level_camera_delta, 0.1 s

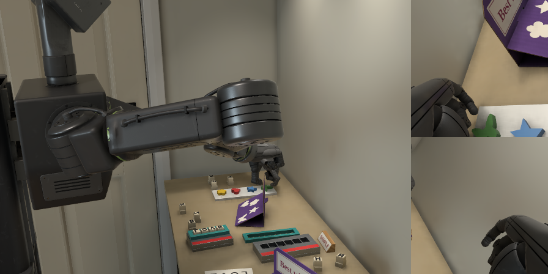R 138 415 1057, 29 93 23, 74 -37 56, 40, tips 13 3 97, 13 76 98, 5 37 62, -9 34 56, -18 33 50. L 170 585 1393, 0 100 0, -75 0 67, 21, tips 14 -16 91, 14 -63 92, 5 -37 62, -8 -34 55, -18 -33 50. Base. Camera 1408, -1 28 96, 100 4 0

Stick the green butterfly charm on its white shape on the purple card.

R500500500500500500499t500500501i500500500m500500500r500500500l500500500 L500511501500500500499t500500500i500500500m500500501r500500500l500500500 B500500500
